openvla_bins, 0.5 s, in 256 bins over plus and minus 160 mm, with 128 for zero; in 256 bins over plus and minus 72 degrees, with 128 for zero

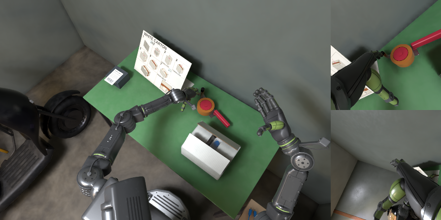R 300 -2 735, -91 -35 -20, 22 -85 49, 96, tips 15 -36 106, 21 130 107, 4 130 108, -13 130 104, -30 124 85. L 150 -46 1358, 6 45 89, -66 69 -30, 96, tips 15 28 114, 21 -122 114, 4 -122 115, -12 -123 111, -29 -118 91. Base. Camera 1311, -7 -46 -89

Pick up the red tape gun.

127 127 129 128 128 128 255 128 128 128 128 128 128 128 128 128 128 128 128 128 128 128 127 128 129 128 128 128 255 128 128 128 128 128 128 128 128 128 128 128 128 128 128 128 154 164 114
